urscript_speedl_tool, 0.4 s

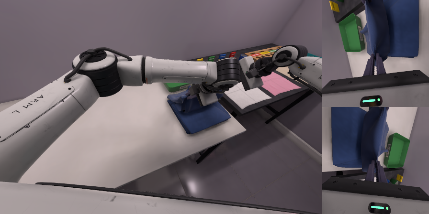R 318 369 457, -32 83 46, -32 -55 77, 7. L 140 370 383, -9 83 55, 32 55 -77, 7. Base. Head 5 50. Camera 1363, 0 77 64, 100 0 0

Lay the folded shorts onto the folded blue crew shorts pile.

speedl(in_tool([-0.001, -0.055, 0.011, 0.07, 0.01, 0.01]), a=5) # right
rq_move(244) # right
speedl(in_tool([-0.003, 0.056, 0.011, -0.08, 0.00, -0.01]), a=5) # left
rq_move(241) # left
set_base([0.000, 0.000, 0.000])
set_head([0.00, 0.00])
